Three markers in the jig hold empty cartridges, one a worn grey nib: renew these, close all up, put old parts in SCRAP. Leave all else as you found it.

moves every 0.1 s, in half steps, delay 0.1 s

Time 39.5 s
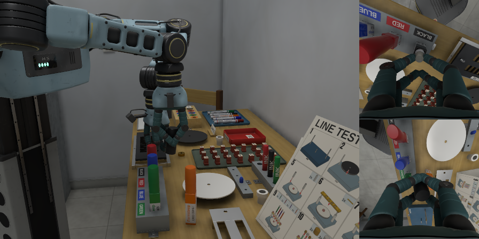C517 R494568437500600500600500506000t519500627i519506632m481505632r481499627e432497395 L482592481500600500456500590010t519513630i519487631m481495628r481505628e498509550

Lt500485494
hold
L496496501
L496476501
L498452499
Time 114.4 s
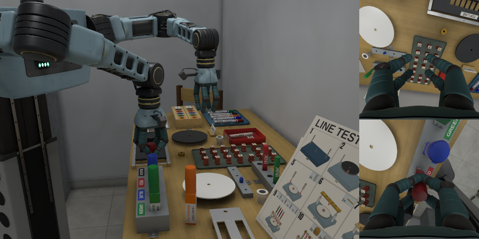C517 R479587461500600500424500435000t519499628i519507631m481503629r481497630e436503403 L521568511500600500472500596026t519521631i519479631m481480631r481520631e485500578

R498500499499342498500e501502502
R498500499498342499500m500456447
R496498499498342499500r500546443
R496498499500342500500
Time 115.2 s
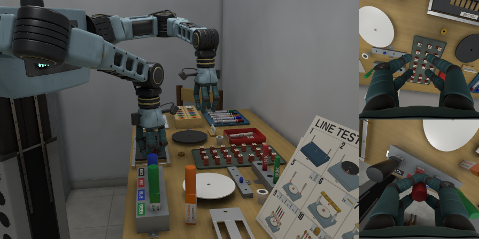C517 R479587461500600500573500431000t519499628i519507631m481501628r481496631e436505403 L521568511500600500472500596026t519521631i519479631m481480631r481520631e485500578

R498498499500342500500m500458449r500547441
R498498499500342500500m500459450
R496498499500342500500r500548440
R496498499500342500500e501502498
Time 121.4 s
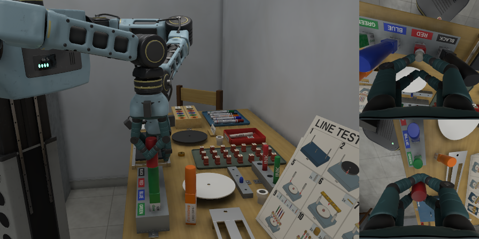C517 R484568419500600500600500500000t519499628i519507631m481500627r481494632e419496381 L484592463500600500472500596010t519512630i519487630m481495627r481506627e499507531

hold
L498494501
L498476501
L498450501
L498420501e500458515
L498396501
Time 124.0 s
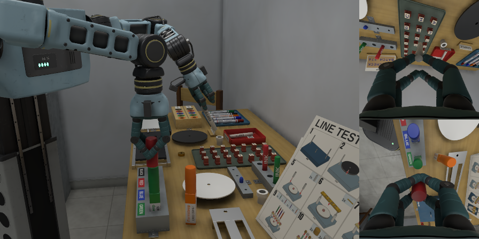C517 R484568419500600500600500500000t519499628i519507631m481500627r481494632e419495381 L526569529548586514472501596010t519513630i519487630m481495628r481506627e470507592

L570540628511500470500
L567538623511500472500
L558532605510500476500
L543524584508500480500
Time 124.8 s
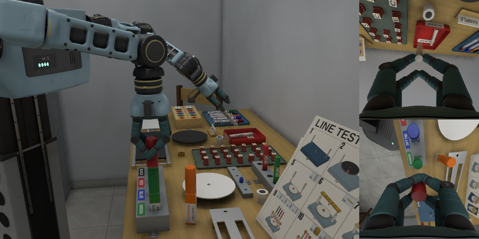C517 R484568419500600500600500500000t519499628i519507631m481500627r481494632e419495381 L542578556566573520472500596010t519513630i519487630m481495628r481506627e458510599

hold
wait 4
L497496497
hold
hold
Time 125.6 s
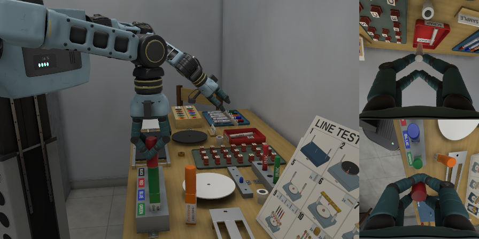C517 R484568419500600500600500500000t519499628i519507631m481500627r481494632e419495381 L542578556566573520472500596010t519513630i519487630m481495628r481506627e458510599

Li500524488
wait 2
L514506509502500494500
L534516519504500487500
L562530531507500477500
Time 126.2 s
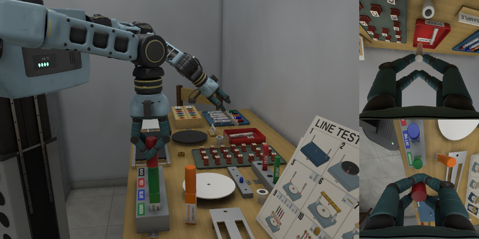C517 R484568419500600500600500500000t519499628i519507631m481500627r481494632e419495381 L544578557568571520472500596009t519513630i519487630m481495628r481506627e459510598

L579542541509500469500
L583556542510500467500
L576564538507502471500
L556572528505502476500
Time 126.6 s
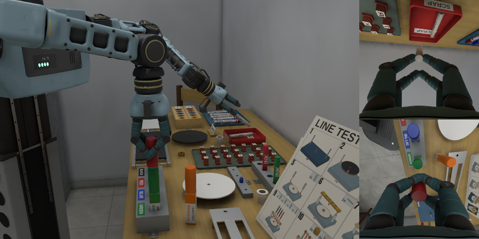C517 R484568419500600500600500500000t519499628i519507631m481500627r481494632e419495381 L557586564577559523471500596009t519513630i519487630m481495628r481506627e468510593

L536572517e556520452
L518568510503500490500e546528460
L505558504501500496500t500490497i500518492m500510495r500489495
L499540502t500497499i500506498m500504499r500496499
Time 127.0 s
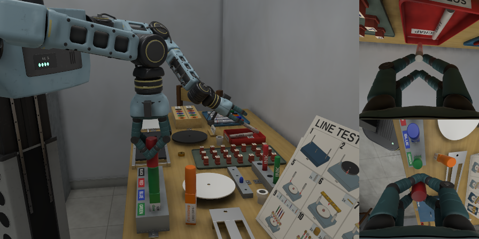C517 R484568419500600500600500500000t519499628i519507631m481500627r481494632e419495381 L562597566581553524472500596010t519513630i519487630m481495628r481506628e475513587

Lt500501500i500499500m500499500r500501500
Lt500503500i500497500m500497500r500503500
Lt500505500i500495500m500495500r500505500
Lt500507500i500494500m500490501r500509501
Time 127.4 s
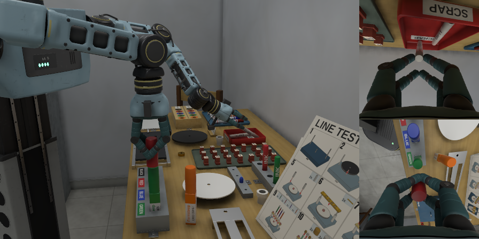C517 R484568419500600500600500500000t519499628i519507631m481500627r481494632e419495381 L562599566581553524472500596016t519516630i519484631m481492628r481509628e476514586

Lt500505500m500489502r500510502
Lm500491502r500509502
L496494499m500494502r500506502
L490474497r500504501
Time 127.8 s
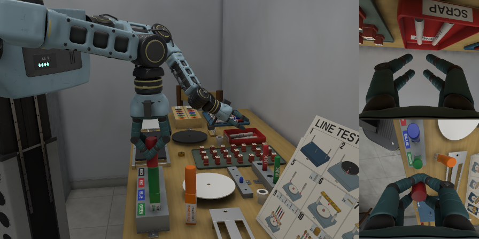C517 R484568419500600500600500500000t519499628i519507631m481500627r481494632e419495381 L562599566581553524472500596026t519521630i519479631m481482630r481518630e476514586

L486448491t500500501m500498501
L482418469499500504500
L484404443499502510500m500499500
L493418406497506518500
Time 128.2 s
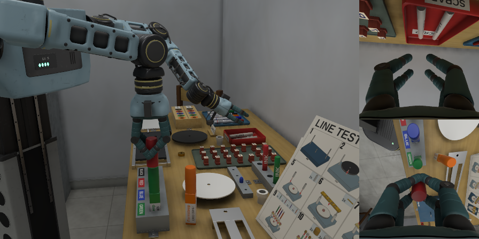C517 R484568419500600500600500500000t519499628i519507631m481500627r481494632e419495381 L560590563580555524472500596026t519521631i519479631m481480631r481520631e472511590

L504442378495508524500
L515466356494510527500
L519478349495510530500
L520482347494510532500
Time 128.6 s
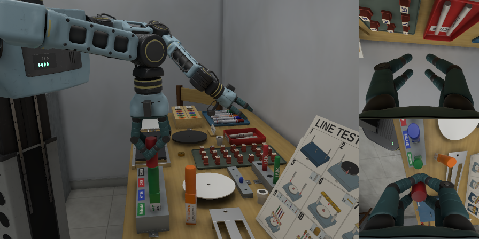C517 R484568419500600500600500500000t519499628i519507631m481500627r481494632e419495381 L562583543573565519476499597026t519521631i519479631m481479631r481520631e478511585

L518482346494510532500e576490408
L518482345493510531500
L518482345493510531500
L518484345493510531500
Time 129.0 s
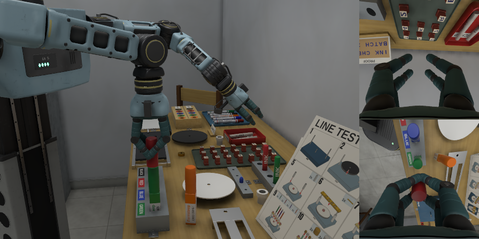C517 R484568419500600500600500500000t519499628i519507631m481500627r481494632e419495381 L565581520562577513481498598026t519521631i519479631m481479631r481520631e490510570

L518484345493510531500
L518484345493510531500
L518488353493510529500
L511502382495508524500
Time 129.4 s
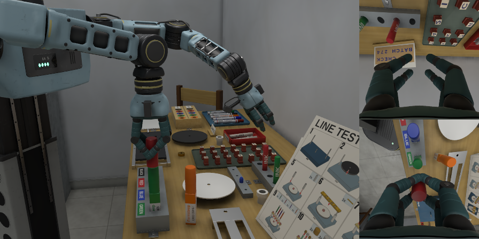C517 R484568419500600500600500500000t519499628i519507631m481500627r481494632e419495381 L569579496548587508486499599026t519521631i519479631m481479631r481520631e498510551

L507518416495506515500
L501522454
hold
hold
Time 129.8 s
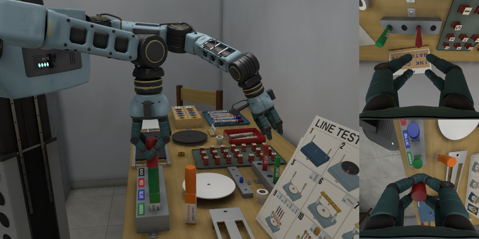C517 R484568419500600500600500500000t519499628i519507631m481500627r481494632e419495381 L570582485542590505488500599026t519521631i519479631m481479631r481520631e499512540

hold
L496498499500500500500
L496498499
hold
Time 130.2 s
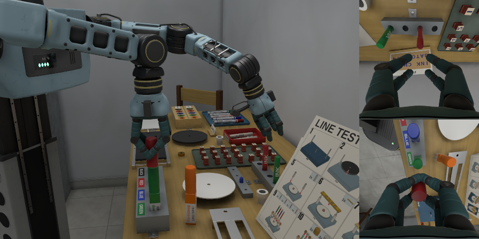C517 R484568419500600500600500500000t519499628i519507631m481500627r481494632e419495381 L570582485542590505489500599026t519521631i519479631m481479631r481520631e499512540

L498502501
L497518503
L497538503
L497550503e500520479
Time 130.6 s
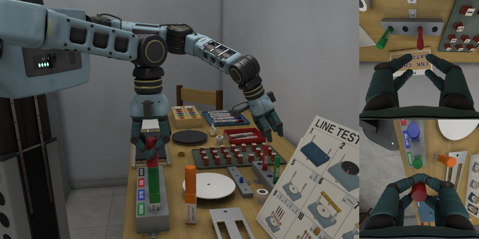C517 R484568419500600500600500500000t519499628i519507631m481500627r481494632e419495381 L570585485542590505489500599026t519521631i519479631m481479631r481520631e499513539

L498552501
L498538501
hold
hold
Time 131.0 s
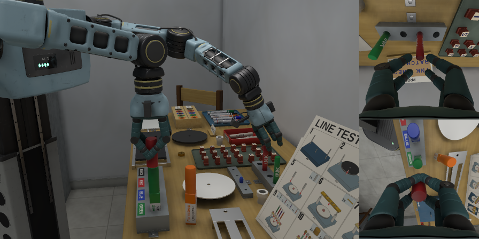C517 R484568419500600500600500500000t519499628i519507631m481500627r481494632e419495381 L570592485542591505489500599026t519521631i519479631m481479631r481520631e499516537

Lt500494499i500504500m500505500r500496500
hold
Li500504500
Lt500496500i500504500m500505500r500496500
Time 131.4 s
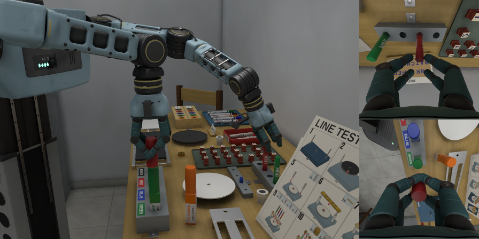C517 R484568419500600500600500500000t519499628i519507631m481500627r481494632e419495381 L570592485542590505489500599017t519516631i519482631m481483631r481517631e499516537

Lt500496500i500504500m500505500r500496500
Li500504500
Lt500500499i500501500m500501500r500499500
Lt500495498i500510496m500508496r500492497
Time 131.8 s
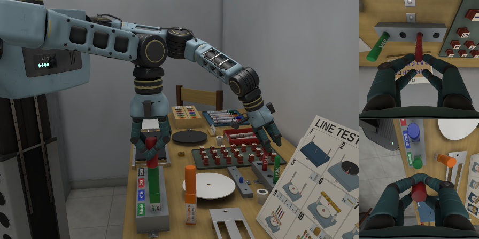C517 R484568419500600500600500500000t519499628i519507631m481500627r481494632e419495381 L570592485542590505489500599013t519514631i519484631m481488631r481514631e499516537

Lt500489495i500519492m500516492r500484493
Lt500485493i500523488m500521488r500479489
Lm500516492r500484492
Lt500485494i500522489
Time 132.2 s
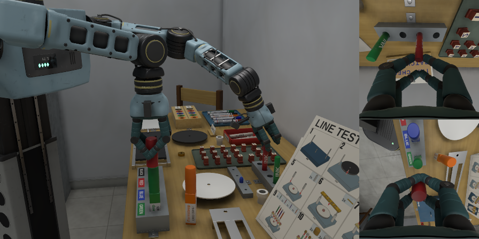C517 R484568419500600500600500500000t519499628i519507631m481500627r481494632e419495381 L570592485542590505489500599009t519512630i519487630m481495627r481506628e499516537

Lt500486494
hold
L496494501
L496474501
L496450501
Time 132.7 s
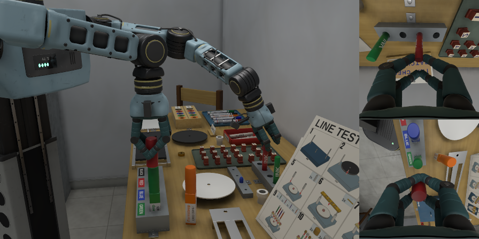C517 R484568419500600500600500500000t519499628i519507631m481500627r481494632e419495381 L570592485542590505489500599009t519512630i519487630m481496627r481506628e499516538

L489422496
L476406495
L446406486
L413418478
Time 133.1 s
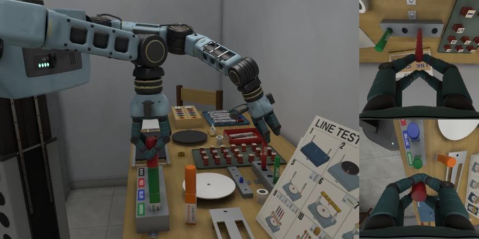C517 R484568419500600500600500500000t519499628i519507631m481500627r481494632e419495381 L568581485542590505489500599009t519512630i519487630m481496627r481506628e499510542

L385432471e498462535
L370440467e496466526
L362446464e497466518
L359450463
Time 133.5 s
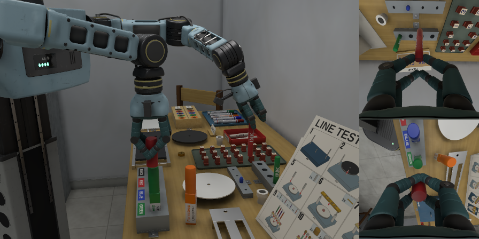C517 R484568419500600500600500500000t519499628i519507631m481500627r481494632e419495381 L552570480543590505489500599009t519512630i519487630m481496627r481506628e498505547

L358452465
L358452465
L358452465
L359452463
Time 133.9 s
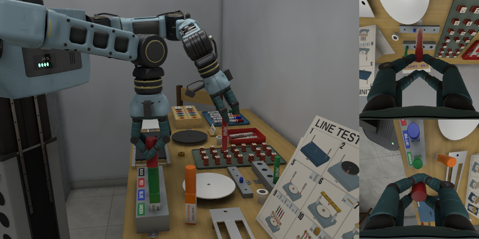C517 R484568419500600500600500500000t519499628i519507631m481500627r481494632e419495381 L531562475543590505489500599009t519512630i519487630m481496627r481506628e498501547

L357452462
L357456462e504478447
L355472462e502480432
L356492464e501488423
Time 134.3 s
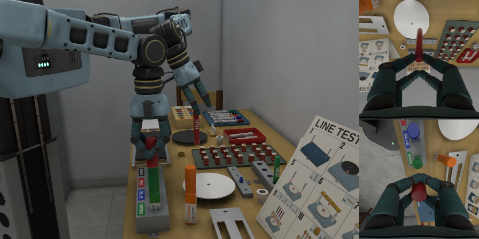C517 R484568419500600500600500500000t519499628i519507631m481500627r481494632e419495381 L510555469543590505489500599009t519512630i519487630m481496627r481506628e499498540

L358518465e499502414
L366540465e496518409
L395552474e494522423
L430554483
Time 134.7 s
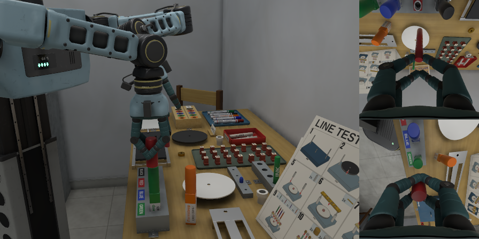C517 R484568419500600500600500500000t519499628i519507631m481500627r481494632e419495381 L489558463543590505489500599009t519512630i519487630m481496627r481506628e498499527

L461540492
hold
hold
hold
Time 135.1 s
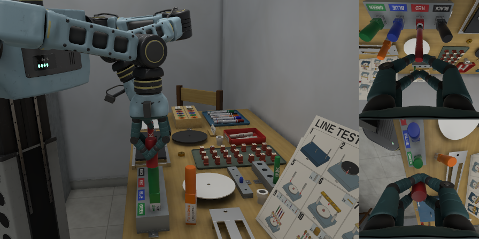C517 R484568419500600500600500500000t519499628i519507631m481500627r481494632e419496381 L483564461543590505488500599009t519512630i519487630m481496627r481506628e498501523

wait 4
L499500502
hold
hold
L501510502
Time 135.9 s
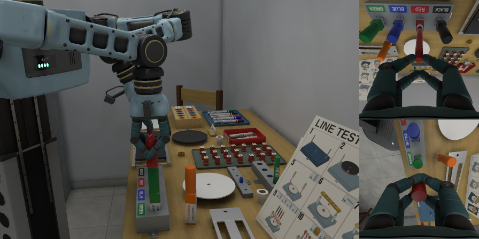C517 R484568419500600500600500500000t519499628i519507631m481500627r481494632e419496381 L483564462542590505489500599009t519512630i519487630m481496627r481506628e498501523

L503520503
L503526503
L501526502
L499520502
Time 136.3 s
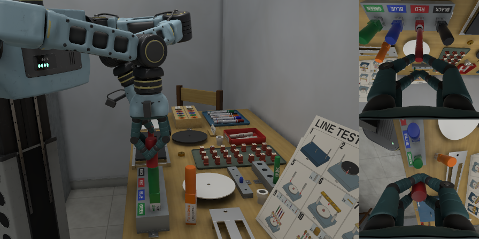C517 R484568419500600500600500500000t519499628i519507631m481500627r481494632e419496381 L483568462542590505489500599009t519512630i519487630m481496627r481506628e498503523

hold
hold
hold
hold
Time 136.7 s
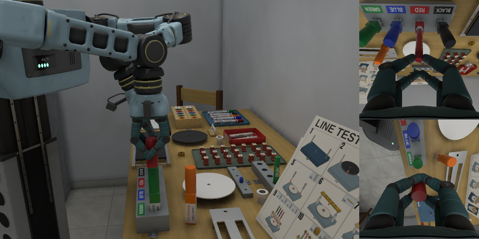C517 R484568419500600500600500500000t519499628i519507631m481500627r481494632e419496381 L483569462542590505489500599009t519512630i519487630m481496627r481506628e498504523

L498516501
L498536501
L497562503
L497578503
L495588503
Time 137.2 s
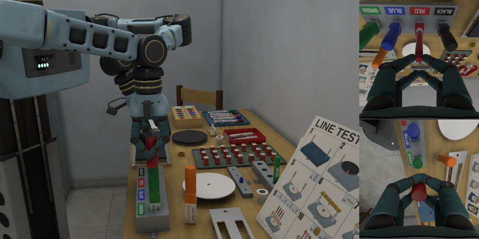C517 R484568419500600500600500500000t519499628i519507631m481500627r481494632e419496381 L483575462542590505488500599009t519512630i519487630m481496627r481506628e498508522

L495586503
L496572501
L497554503
L498532501
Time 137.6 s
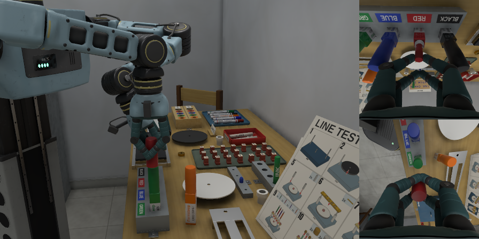C517 R484568419500600500600500500000t519499628i519507631m481500627r481494632e419496381 L483588462542590505488499599009t519512630i519487630m481496627r481506628e497514521

hold
hold
hold
hold
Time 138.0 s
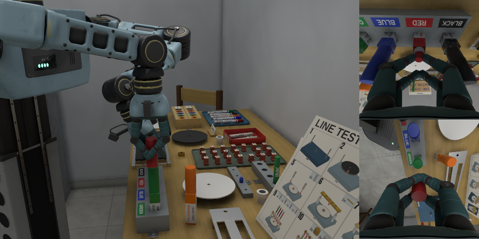C517 R484568419500600500600500500000t519499628i519507631m481500627r481494632e419496381 L483591462542590505489500599010t519513630i519486630m481495628r481507628e497515520

Lt500490496i500517492m500511494r500489494
Lt500496499i500506498m500504498r500496498
Lt500501500i500499500m500499500r500501500
Lt500503500i500497500m500497500r500503500
Lt500505500i500495500m500495500r500505500
Lt500507500i500494500m500490502r500508501
Lt500505500i500496500m500489502r500509502
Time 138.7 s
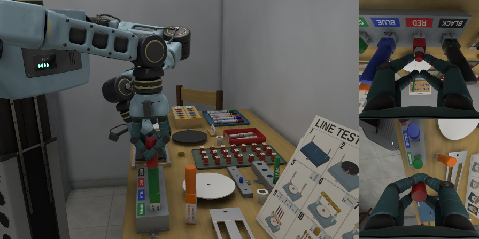C517 R484568419500600500600500500000t519499628i519507631m481500627r481494632e419496381 L483591462542590505489500599020t519518630i519482631m481490628r481512628e497515520

Lt500503501m500490503r500508503
L498496501
L498478501m500496501r500504501e502484501
L499454502e505470506
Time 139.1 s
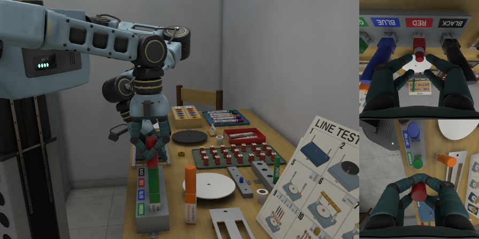C517 R484568419500600500600500500000t519499628i519507631m481500627r481494632e419496381 L483590462542590505489500599025t519521631i519480631m481481631r481519631e497515521

L499422504
R499500504 L503400509499502504500
R497498516500494500500 L523402534501510511500
R494498534500486500500 L544420562502516521500
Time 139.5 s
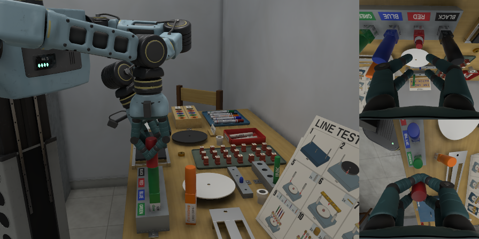C517 R484568419500600500600500501000t519499628i519507631m481500627r481494632e419495381 L484577463541591504490500600025t519521631i519480631m481480631r481521631e498508525

R493498558500474500500 L563446588504524528500
R491498579500464500500 L573466604502526534500
R489498591500458500500 L579478610502528536500e473488671
R487498596500454500500 L579482610502528536500e461490655
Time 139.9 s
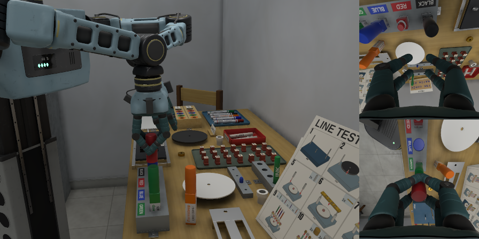C517 R483568429500600500599500517000t519499628i519507631m481500627r481494632e423495384 L494571477525597501503498600025t519521631i519480631m481480631r481521631e498504550

R487500596500452500500 L578486608503530537500
R487500596500452500500 L575486603504528535500
R487500596502452501500 L564488586503524530500
R487498596502452501500 L548492567501518523500
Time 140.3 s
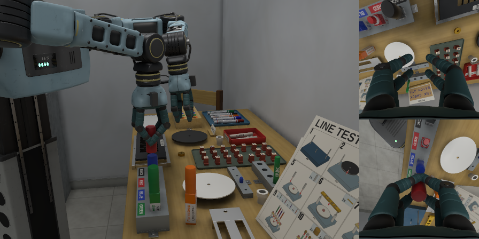C517 R481568444500600499591500541000t519499628i519507631m481500627r481494632e428496391 L505569493506600500518499598025t519521631i519480631m481480631r481521631e491503568

R485502596502452501500 L529494542502512513500
R485510590501456498500
R487534571501466498500
R492556548501476498500
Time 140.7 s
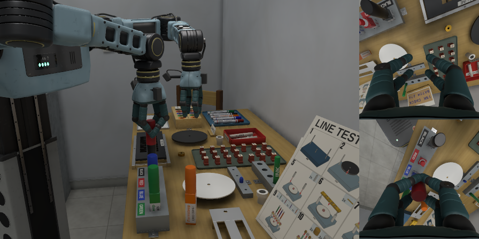C517 R479570458500600500579500561000t519499628i519507631m481500627r481494632e434497399 L509568499500600500523500597025t519521631i519480631m481480631r481521631e489504572

R494566525 L496498499500500500500
R497562510e509526513
R497542503
hold
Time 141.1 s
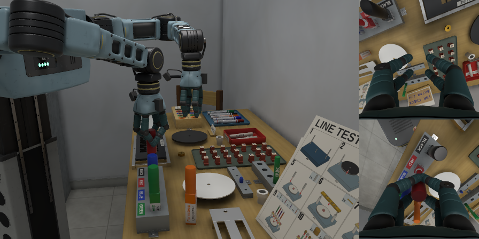C517 R479579461500600500575500566000t519499628i519507631m481500627r481494632e436501402 L509568499500600500523500597025t519521631i519480631m481480631r481521631e489504572

hold
hold
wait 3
R497498497
L497500497
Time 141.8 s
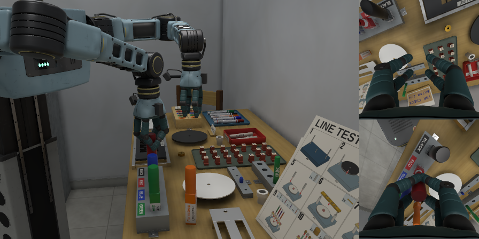C517 R479580461500600500576500566000t519499628i519507631m481500627r481494632e436502402 L509568499500600500523500597025t519521631i519480631m481480631r481521631e489504572

R497498497
R497498497
L496498499
hold
hold
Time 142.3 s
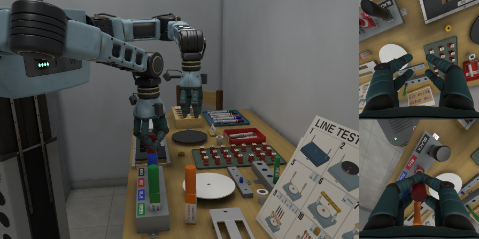C517 R479580461500600500576500566000t519499628i519507631m481500627r481494632e436502402 L509568498500600500523500597025t519521631i519480631m481480631r481521631e489504572

hold
R498512501
R498524501
R498534501
R498534501
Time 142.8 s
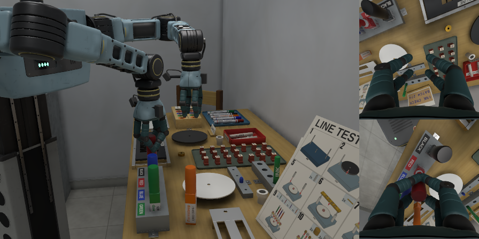C517 R479583461500600500576500566000t519499628i519507631m481500627r481494632e436503403 L509568498500600500523500597025t519521631i519480631m481480631r481521631e489504572

R498530501
R498524499
hold
Ri500452442
